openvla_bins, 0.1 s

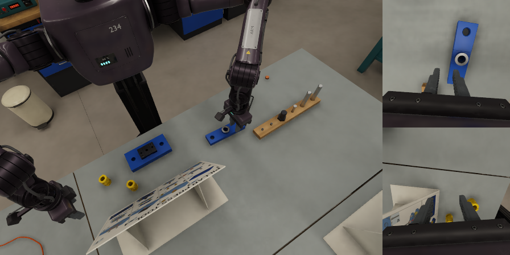R -371 259 690, 9 52 85, -67 -59 44, 52. L 179 -6 877, 8 53 85, -50 -71 49, 26. Base. Camera 856, -9 -52 -85

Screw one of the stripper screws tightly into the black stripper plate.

128 128 128 128 128 128 120 147 126 130 128 128 128 60 128 128 128
